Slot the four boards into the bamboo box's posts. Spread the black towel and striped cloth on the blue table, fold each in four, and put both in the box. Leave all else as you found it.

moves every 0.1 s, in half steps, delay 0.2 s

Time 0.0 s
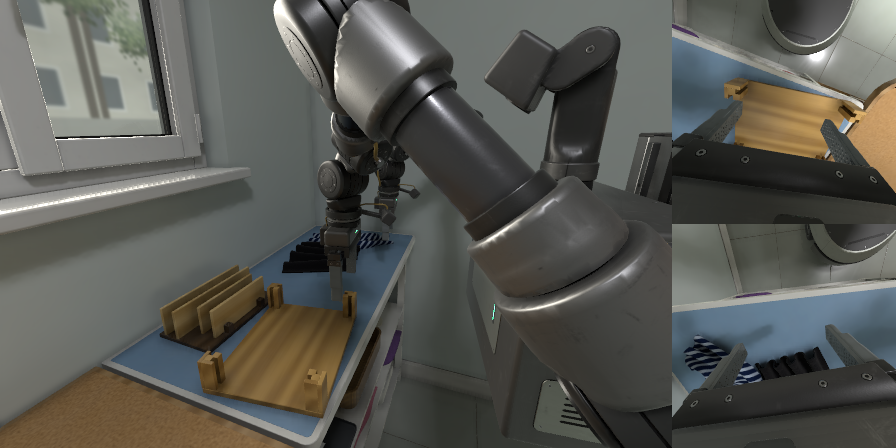C517 R540585495500600500473500404110e598502504 L501577392500600500473500404110e500478333

hold
R500496500 L500496500
R500486500e500486500 L500486500e500486500
R500470500e500470500 L500470500e500470500
R501454498e500456500 L501454498e500456500
R501442498e502448497 L501444498e502448497
R501442498e502446497 L500442500e502448497
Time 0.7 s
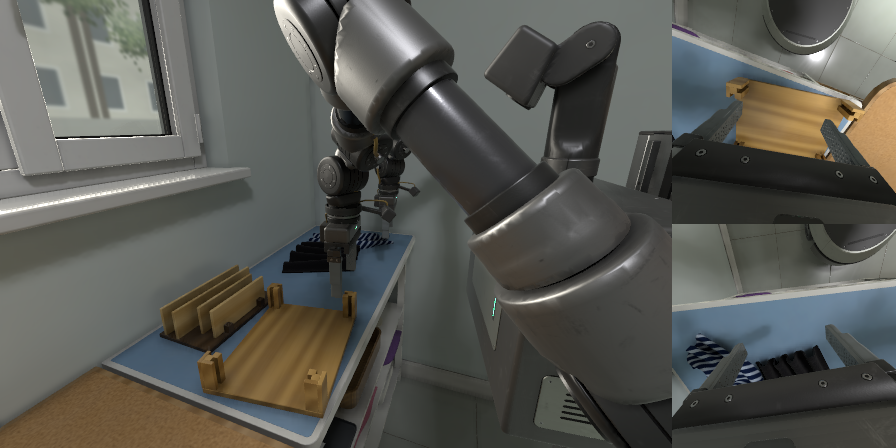C517 R540580495500600500473500404110e599497504 L501572392500600500474500404110e500473333

R500448500e501450498 L500448500e501450498
R500454500e500454500 L500454500e500454500
R499456502e500454500 L500456500e500454500
R500454500e500454500 L500456500e500454500
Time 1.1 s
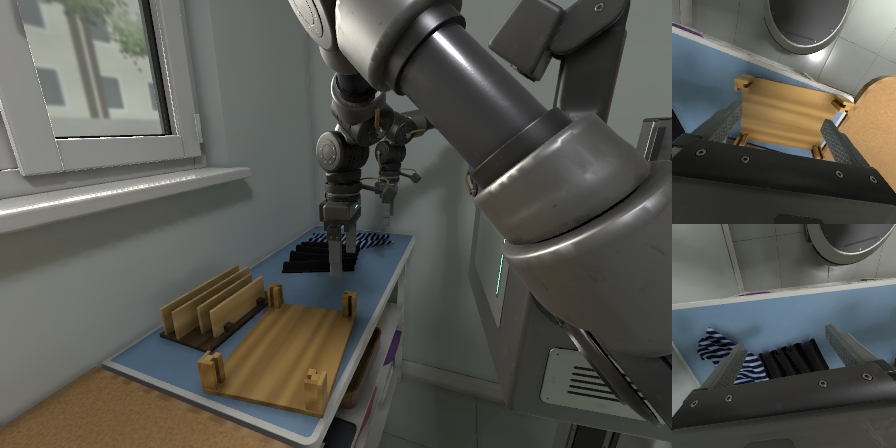C517 R540571495500600500473500404110e599487504 L501563392500600500474500404110e501463333

R500452500e500454500 L501452498e500452500
R499452497e500454500 L501452498e500452500
R498454499e499454502 L501454498e500454500
R500454500e500454500 L500456500e500454500
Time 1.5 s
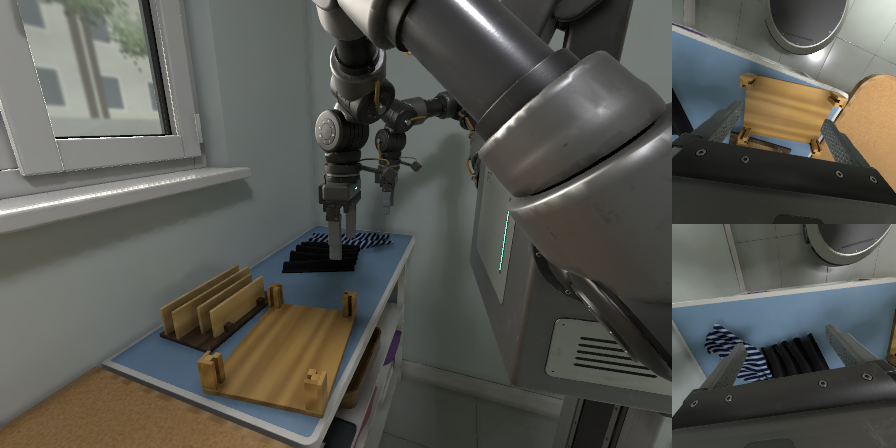C517 R540562495500600500473500404110e599478504 L501554392500600500474500404110e501454333

R500458500e499456502 L500458500e499456502
R501468498e498462503 L500468500e495462504
R501484498 Le495478504
L498496499
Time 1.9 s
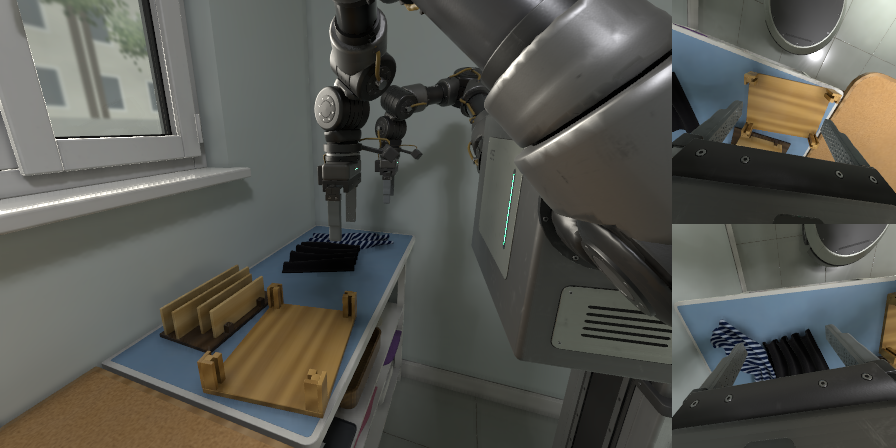C517 R540554495500600500473500404110e599470504 L501545392500600500473500404110e500446333

hold
hold
hold
hold
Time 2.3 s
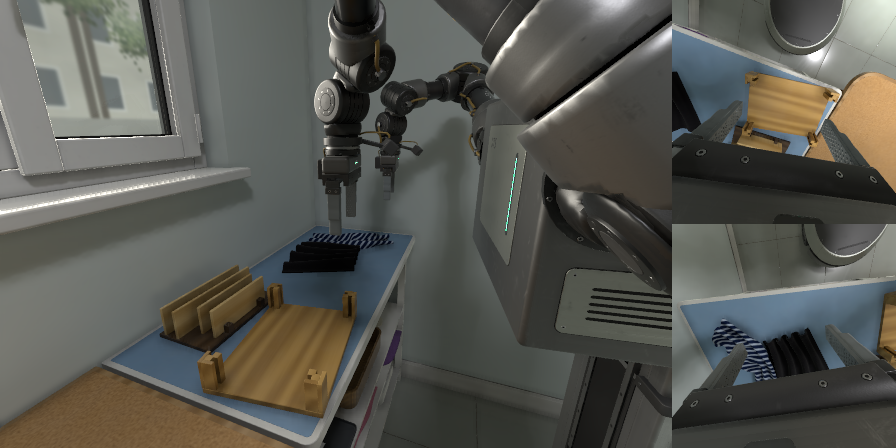C517 R540553495500600500473500404110e599469504 L501544392500600500473500404110e500445333

hold
hold
R503500502
R507502505499498502500
R508502506498498503500e518508502
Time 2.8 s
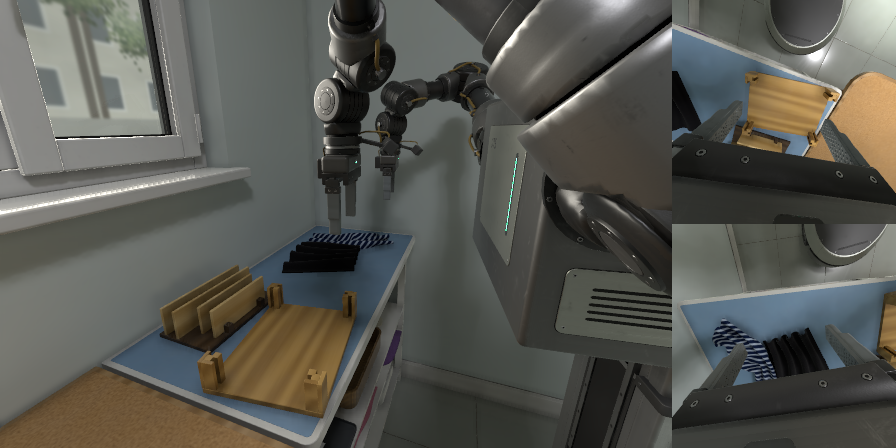C517 R540553495500600500473500404110e599469504 L501544392500600500473500404110e500445333

R510504507498498503500e522510503
R513506509498498503500e525510503
R514508507497496505500e529518503
R514510507495494507500e534522504
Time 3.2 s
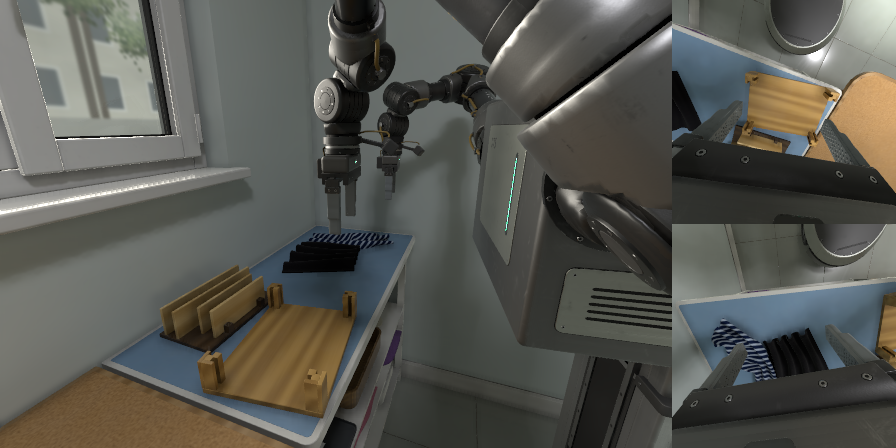C517 R541553496498600499475498403110e603471505 L501544392500600500473500404110e500445333

R516514509495494507500e533526505
R516516509495492507500e533530505
R514520505494492508500e534536507
R512522501494490508500
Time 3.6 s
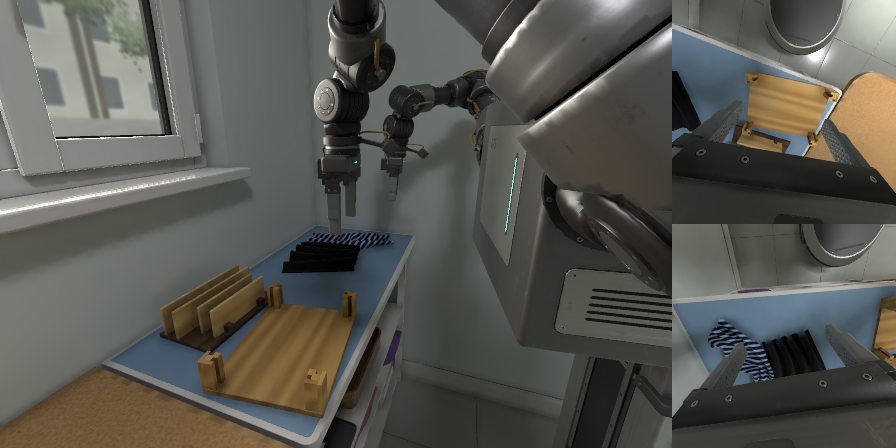C517 R544556498494600496478494403110e609476506 L501544392500600500473500404110e500445333

R509526497492486509500
R507530493492484509500e525552510
R502532489492482512500e523556509
R496534485492480512500e515558510
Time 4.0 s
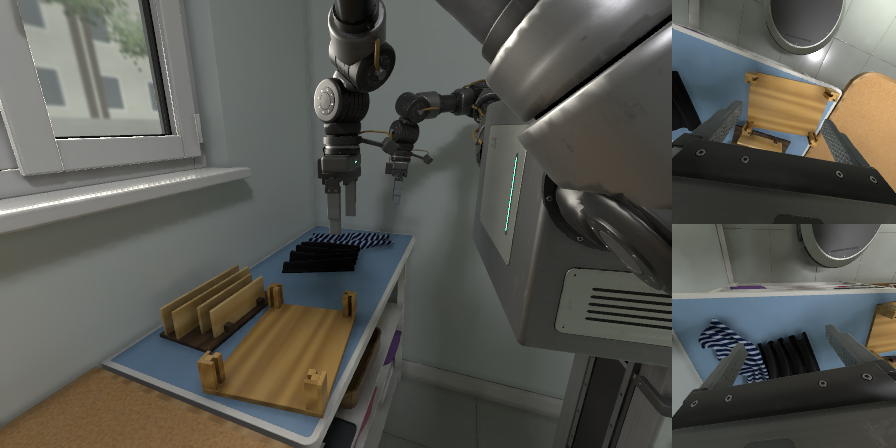C517 R546560498489599490486488402110e615485507 L501544392500600500473500404110e500445333

R489534480492476512500e509558511
R483534476492472512500e501558513
R478534472494470513500e494560513
R471532468495468514500e486558513
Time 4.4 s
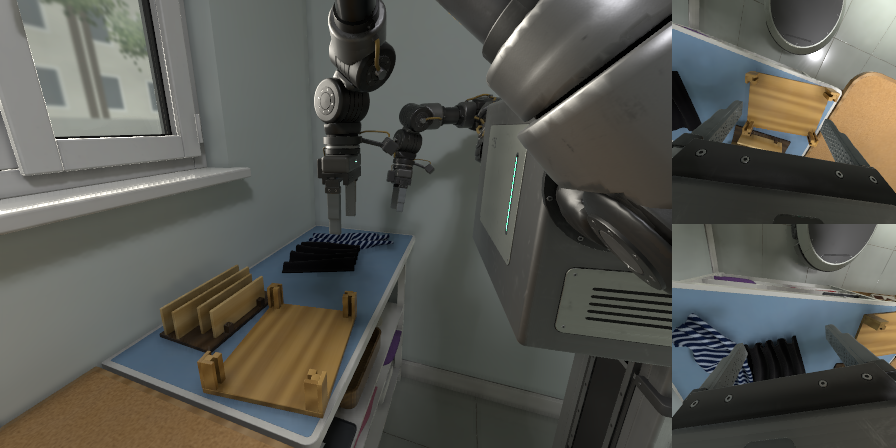C517 R545568494483597482504482402110e617496510 L501544392500600500473500404110e500445333

R466530465495466514500e478558514
R463526462497462515500e469554513
R458522462500460514500
R457518461503458514500
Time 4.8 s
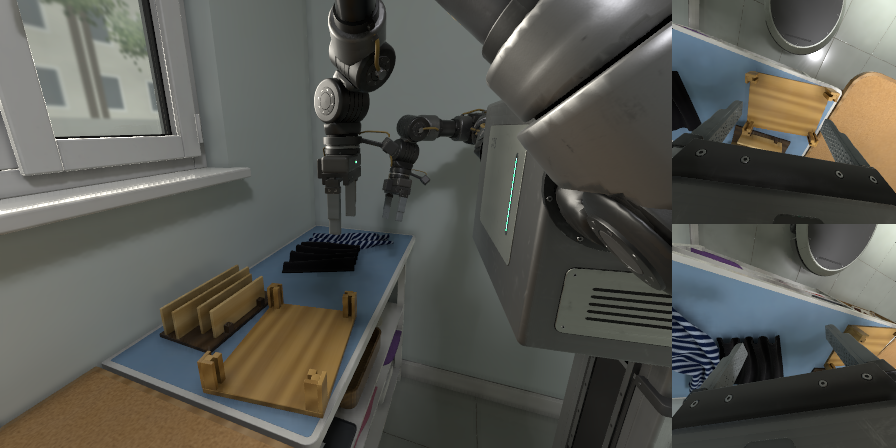C517 R540573489480595475525480405110e614507512 L501544392500600500473500404110e500445333

R456514462504458512500
R455508464505456513500e447520510 Le498500499
R455504467508456513500e446510509
R454498468510454514500e443500509
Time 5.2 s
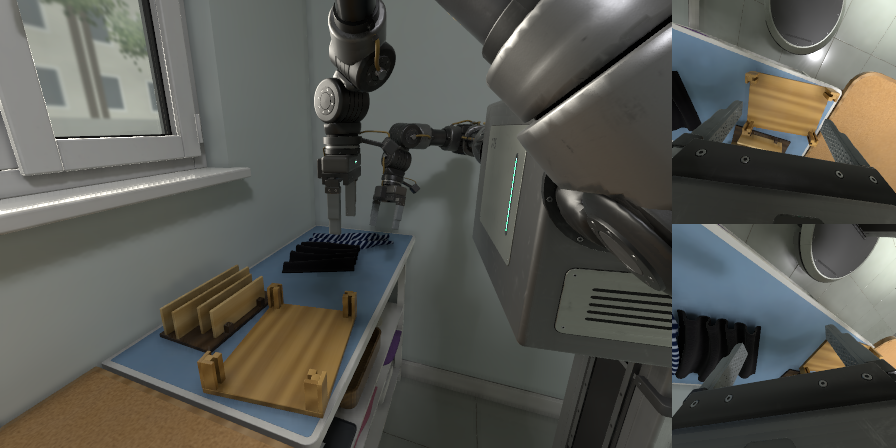C517 R531576482479593470552485416110e604513514 L501544392500600500474500404110e500445333

R457496471514452512500e438492506 Le500500500
R466494479514458507500e443484505
R471492482515462506500e446476501
R477490487513466502500e448468498
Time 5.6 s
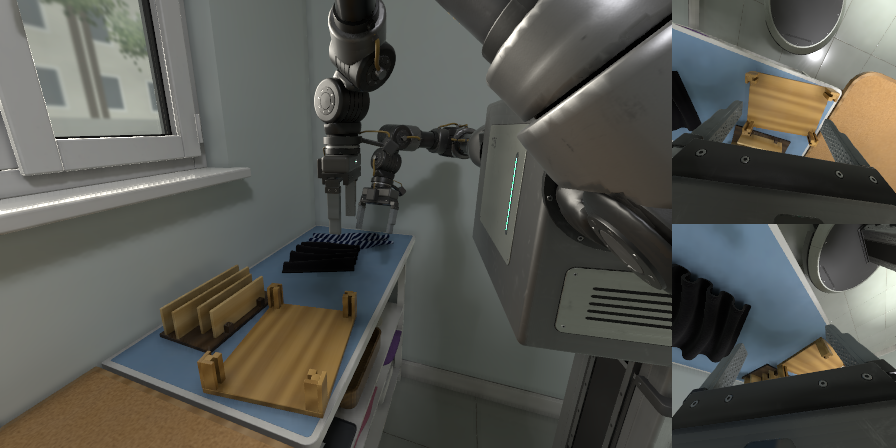C517 R523576476481594471577496437110e593512515 L501544392500600500473500404110e500445333

R483488493514470500500e452464496
R488488499514474497500e457460495
R494486505515476496500e461456493
R499484509515480493500e466456493
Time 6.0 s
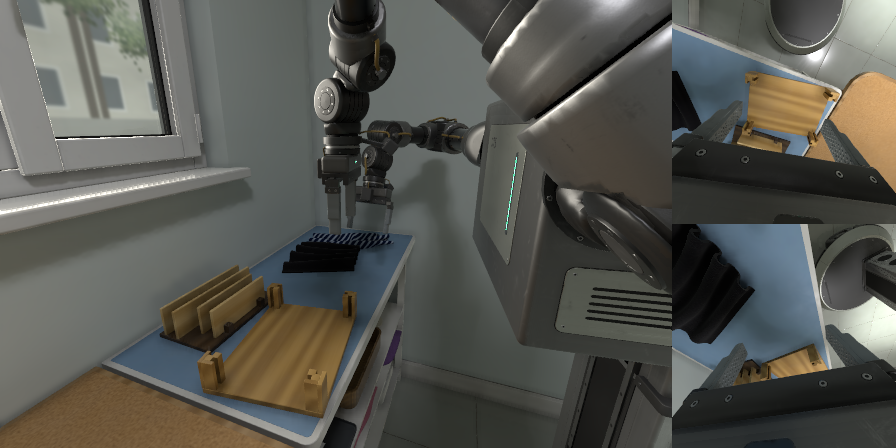C517 R519575474485596476588502452110e584505515 L501544392500600500473500404110e500445333

R503484514515484493500e471450490
R505484518515486493500e476450489
R507482522516488494500e479456488
R507480522515490493500e487456491
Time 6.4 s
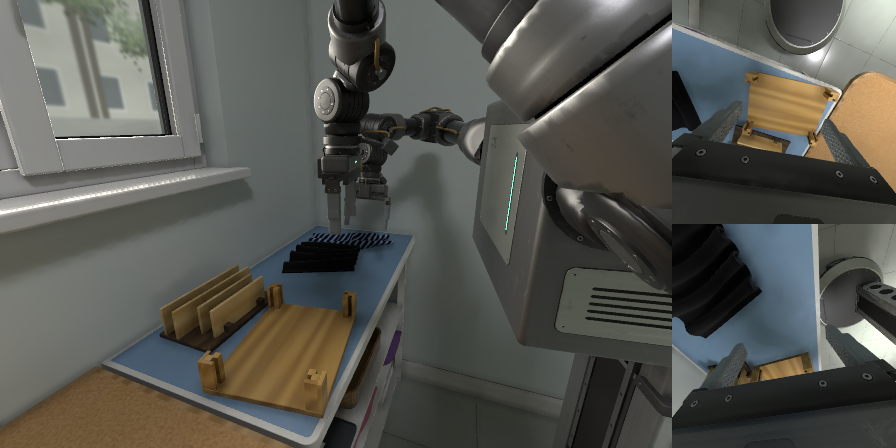C517 R519572477492599485594502465110e579496513 L501544392500600500473500404110e500445333

R509482523515492493500e490458490
R509482523512494494500e491460489
R508482520511496495500e494470491
R508484517509496497500e498470492
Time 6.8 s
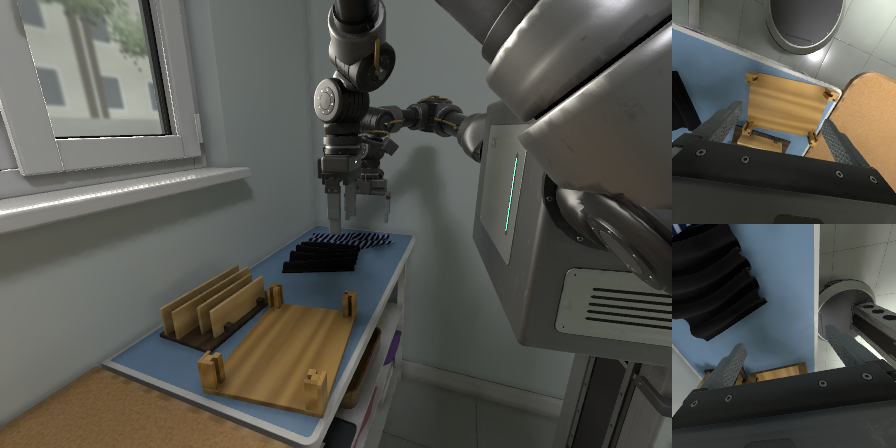C517 R520568480497600493596501471110e576488511 L501544392500600500473500404110e500445333

R506488516508496496500e497476493
R505490513507498497500e497480493
R503492509e499486494
R504494505503500499500
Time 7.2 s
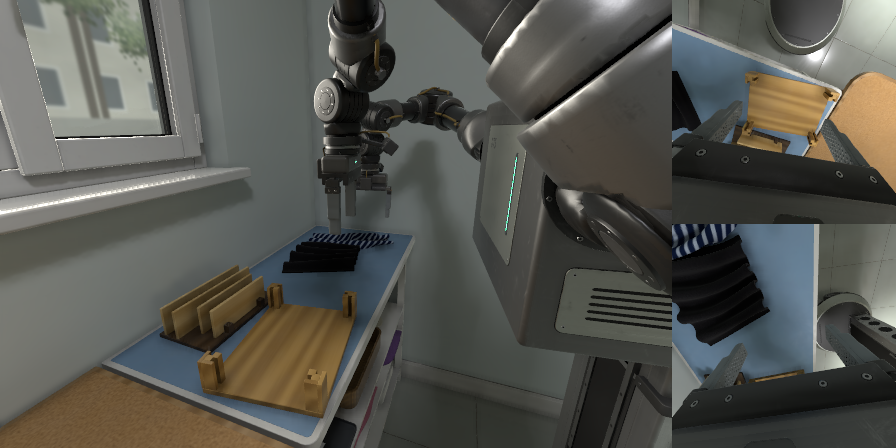C517 R522565484500600499596500473110e576484510 L501544392500600500473500404110e500445333

hold
hold
hold
B500500499
